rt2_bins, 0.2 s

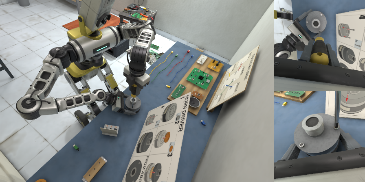R 439 -52 805, 56 66 -50, 76 -65 -1, 92. L 461 -82 989, 0 0 -100, 100 2 0, 33. Base. Camera 749 -440 1538, -39 51 -77, 71 69 10

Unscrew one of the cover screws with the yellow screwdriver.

0 128 128 128 128 128 128 64 129 127 128 128 130 214 214 128 128 128
